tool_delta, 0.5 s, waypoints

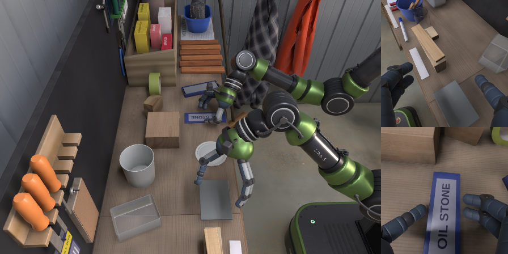R 43 761 780, -64 77 -2, -16 -11 98, 53, tips 0 -35 133, 12 35 134, -12 34 134. L 66 623 381, -31 74 -59, -83 9 55, 100, tips 0 59 145, 12 -58 147, -12 -58 147. Camera 779, 0 73 69, 100 1 0

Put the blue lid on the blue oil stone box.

R493499508500501501499t500502498i500498499m500498499 L500500500500500500501t500500500i500500500m500500500
